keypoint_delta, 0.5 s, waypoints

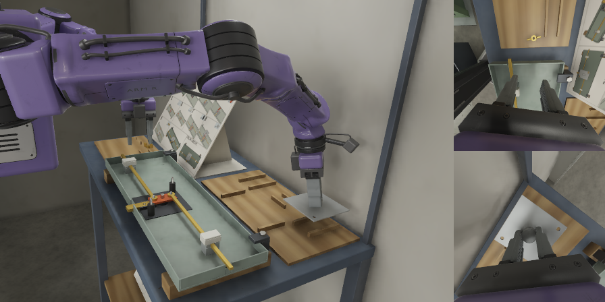R 229 400 753, 20 98 -6, -27 0 -96, 28. L -242 369 1018, 1 100 -1, 96 0 29, 47. Base. Camera 483, 2 36 93, 100 -5 0

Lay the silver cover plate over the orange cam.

R362470512492499472507499526 L474535578487499525510499481 B500500500
